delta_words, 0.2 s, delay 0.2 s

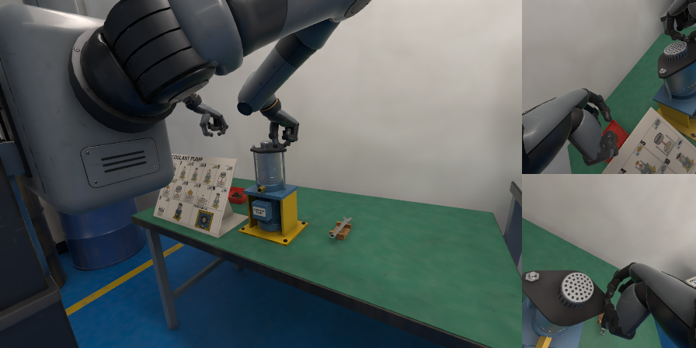R 66 144 804, 0 100 0, 78 0 62, 1, tips 17 34 107, 25 57 108, 6 45 63, -14 42 57. L -191 104 972, 0 100 1, -80 1 -60, 6, tips 18 -31 108, 25 -62 109, 6 -43 74, -13 -40 67. Base. Camera 456, -2 27 96, 100 8 0

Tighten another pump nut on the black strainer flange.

R left 4 near 1 cw 49 close 1t502504499i500496498m500500500r500499500 L down 1 away 1 tipaway 0t500501500i500500500m500500500r500500500 B500500500
